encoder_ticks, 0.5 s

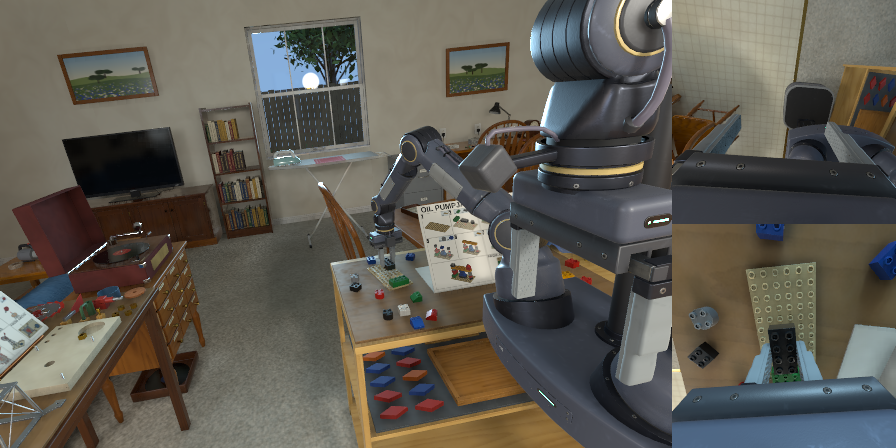R joints 52 40 -24 78 11 46 5, 250 -671 73, 0 0 -100, -99 -17 0, 30. L joints -1 -2 9 88 -19 98 8, 353 271 463, 0 0 -100, 0 -100 0, 110. Torso joints 577. Base. Camera 573 503 661, -12 -94 -33, -98 16 -11
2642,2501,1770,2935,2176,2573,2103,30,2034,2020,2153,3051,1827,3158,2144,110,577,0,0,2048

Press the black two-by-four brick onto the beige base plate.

2658,2518,1777,2919,2181,2570,2089,0,2034,2020,2153,3051,1827,3159,2144,110,577,0,0,2048
